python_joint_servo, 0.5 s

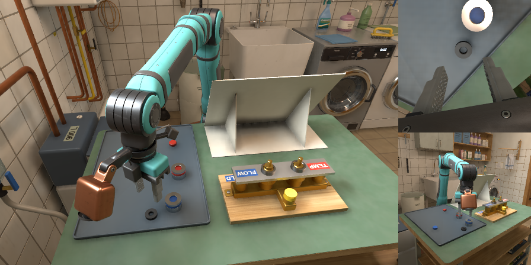R joints 22 18 81 0 81 17, 780 -296 927, 0 0 -100, 63 78 0, 47. Base. Camera 1201 -222 1392, -81 10 -58, 12 99 0
arm.servo_j([0.390, 0.313, 1.406, 0.001, 1.422, 0.290])
arm.gripper.move(0.047)
base.move(0.000, 0.000, 0.000)

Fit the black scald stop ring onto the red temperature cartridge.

arm.servo_j([0.395, 0.326, 1.492, -0.003, 1.318, 0.286])
